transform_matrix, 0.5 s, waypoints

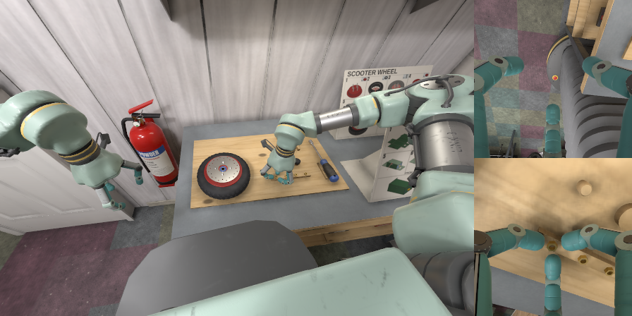R 418 -244 19, 0 0 -100, -10 -100 0, 20, tips 0 -18 133, 16 9 132, -16 9 133. L 393 240 149, 1 0 -100, 54 -84 0, 70, tips 0 43 147, 37 -21 147, -37 -21 147. Base. Head -13 49. Camera 102 -17 555, 63 -14 -76, -22 -98 0
right matrix: 0.995 -0.098 -0.001 0.418 -0.098 -0.995 0.000 -0.244 -0.001 0.001 -1.000 0.019; gripper: 0.020; thumb: 0.000 -0.018 0.133; index: 0.016 0.009 0.132; middle: -0.016 0.009 0.133
left matrix: 0.841 0.541 0.005 0.393 0.541 -0.841 -0.001 0.240 0.004 0.003 -1.000 0.149; gripper: 0.070; thumb: 0.000 0.043 0.147; index: 0.037 -0.021 0.147; middle: -0.037 -0.021 0.147
base: 0.000 0.000 0.000
head: -0.220 0.861

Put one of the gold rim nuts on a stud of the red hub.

right matrix: 0.995 -0.098 -0.001 0.419 -0.098 -0.995 0.000 -0.242 -0.001 0.000 -1.000 0.019; gripper: 0.003; thumb: 0.000 -0.009 0.133; index: 0.008 0.004 0.132; middle: -0.007 0.004 0.133
left matrix: 0.841 0.541 0.005 0.393 0.541 -0.841 -0.002 0.240 0.003 0.004 -1.000 0.149
